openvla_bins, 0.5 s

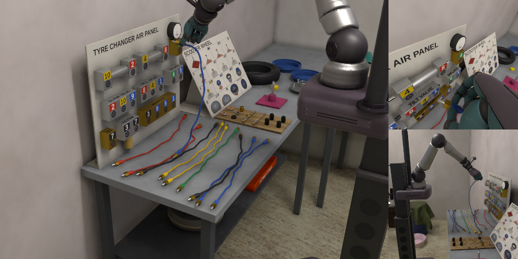R -48 -285 1507, -49 78 39, 9 -40 91, 2, tips 18 34 106, 19 56 108, 6 45 62, -10 42 56, -22 41 51. Base. Camera 1616, 1 -89 -45

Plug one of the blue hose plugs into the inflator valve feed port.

154 162 210 108 163 137 1 128 128 128 128 128 128 128 128 128 128 128 128 128 128 128 128 128 128
